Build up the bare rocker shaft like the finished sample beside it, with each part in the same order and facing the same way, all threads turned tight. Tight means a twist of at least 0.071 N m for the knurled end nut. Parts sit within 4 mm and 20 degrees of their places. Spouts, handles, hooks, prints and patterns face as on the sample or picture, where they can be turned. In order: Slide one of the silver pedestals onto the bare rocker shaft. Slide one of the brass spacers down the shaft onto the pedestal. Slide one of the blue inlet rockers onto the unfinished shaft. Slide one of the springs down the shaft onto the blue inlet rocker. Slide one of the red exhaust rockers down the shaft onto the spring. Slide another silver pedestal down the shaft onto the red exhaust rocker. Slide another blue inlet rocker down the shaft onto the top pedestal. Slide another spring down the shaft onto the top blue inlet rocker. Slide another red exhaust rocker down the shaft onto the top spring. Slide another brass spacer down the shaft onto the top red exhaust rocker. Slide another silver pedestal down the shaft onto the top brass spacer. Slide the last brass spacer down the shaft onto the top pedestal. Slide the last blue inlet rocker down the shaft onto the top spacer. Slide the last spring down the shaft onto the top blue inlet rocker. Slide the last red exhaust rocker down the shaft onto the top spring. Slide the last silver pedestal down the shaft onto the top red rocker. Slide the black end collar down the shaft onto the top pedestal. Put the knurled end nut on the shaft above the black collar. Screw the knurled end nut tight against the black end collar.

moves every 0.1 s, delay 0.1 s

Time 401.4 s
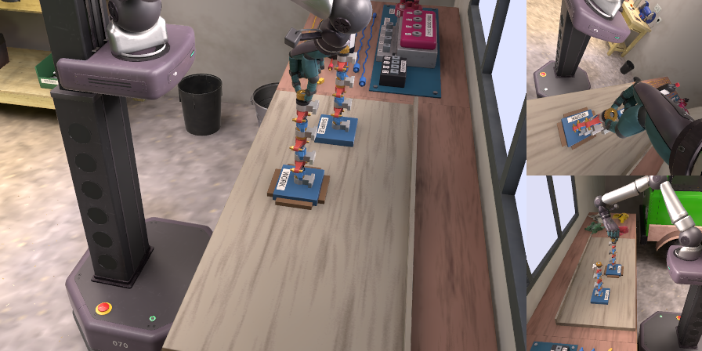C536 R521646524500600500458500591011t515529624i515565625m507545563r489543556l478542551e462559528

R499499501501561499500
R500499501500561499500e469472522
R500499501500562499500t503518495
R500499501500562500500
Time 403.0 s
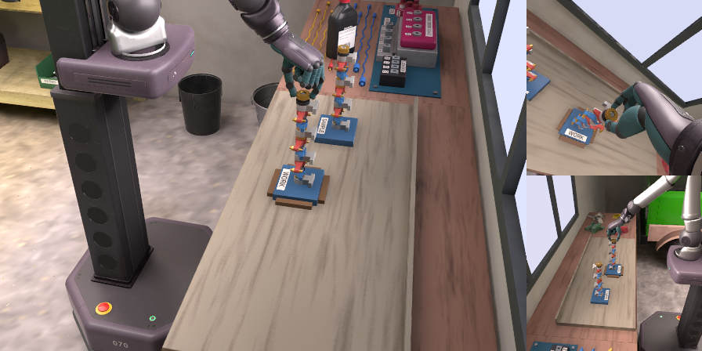C536 R521646524499600500598500479015t515527625i515568625m507545562r489543556l478542551e439535563

R500499500500446499500t500495500i500505500m500499506r500498506l501498505
R500499500500441499500t500498500i500502500m500500506r501498506l500498504
R500499500501439499500m499500506r500500503l501498506
R499499500501439500500m499499505r500500502
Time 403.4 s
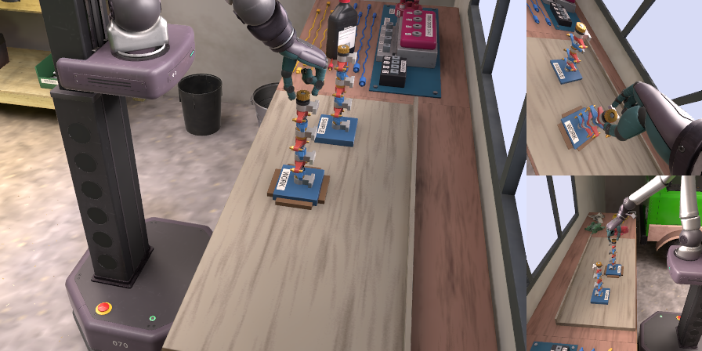C536 R521646525500600499590500544022t515521625i515572625m507544569r490540562l478540555e439539549

R498500500500439500500m500499504r500500502l501499504
R498500500500439500500m500500502r500500502
R499500501500439500500r500500502l500500501
R499500501500439501500r500500502e535528479
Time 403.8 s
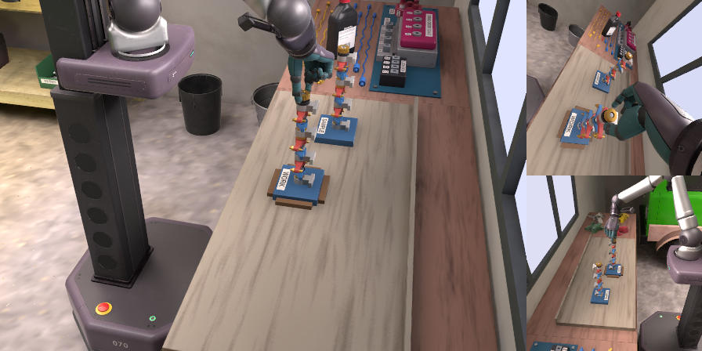C536 R521646524501600500536500593022t515521625i516572625m506543574r490540564l479539559e447548535

R499500501500439501500
R499500501499439501500
R499500501499439500500t500502500
R499500501499439500500t500506500i500495500
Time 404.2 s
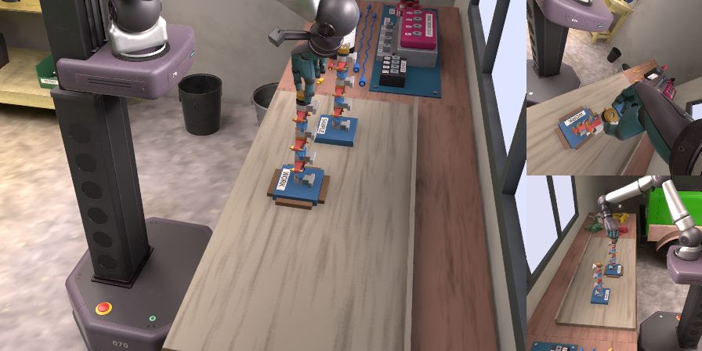C536 R521646524501600500463500593022t515521625i516572625m506544574r490540566l479539559e459557528

R499499502499440501500
R499499501499454501500t500505500i500495500
Rt500505500i500495500
R499499501t499500500i500495500
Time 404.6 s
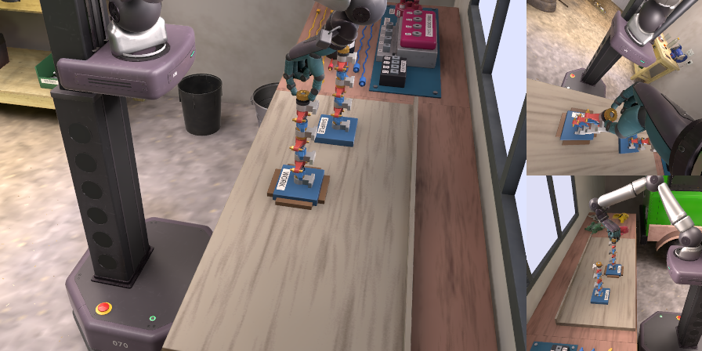C536 R521646524500600500414500551014t516527625i516567626m506544574r490540566l479539559e467561530

R499500501500500500500i500495500
Rt500505499i500496499
Rt501513497i501491497m500500498r500500498l500501498
Rt502519495i502485495m500500497r500500497l501500497
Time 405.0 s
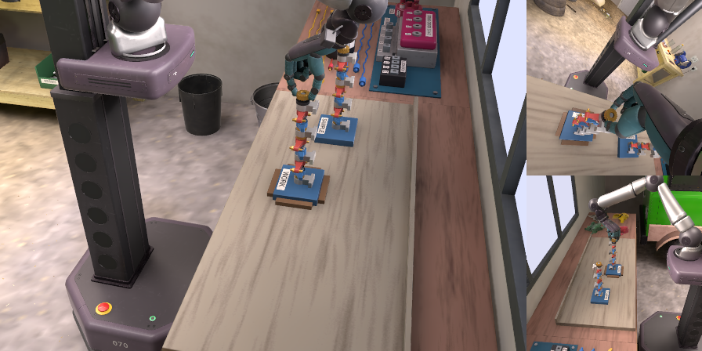C536 R521646524500600500413500549011t515528625i516564625m506544573r490540565l478539559e468561530

Rt501519494i502484495m500500497r500500497l501501497
R499499501t501519494m500500497r500500497l501501497
R499499501500505500500m500500497r500500497
R499499501500522500500i502483495m500500497r500500497l500500498
